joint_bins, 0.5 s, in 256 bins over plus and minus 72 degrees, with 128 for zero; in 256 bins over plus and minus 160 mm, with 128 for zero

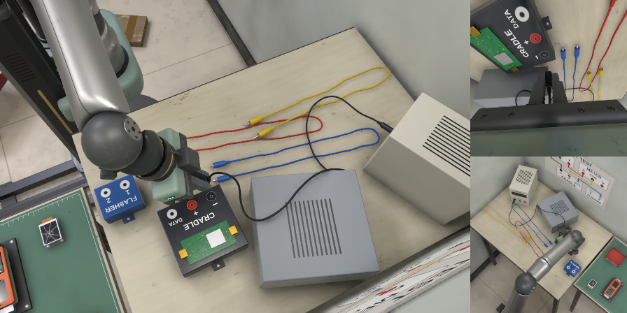R joints 88 22 -4 83 31 71 -85, 142 -561 111, 47 -11 -88, 27 96 2, 11. Torso joints 278. Base. Camera 80 -816 757, 19 38 -90, 91 -42 1

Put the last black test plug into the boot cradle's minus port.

141 130 134 139 157 123 101 0 128 128 128 128
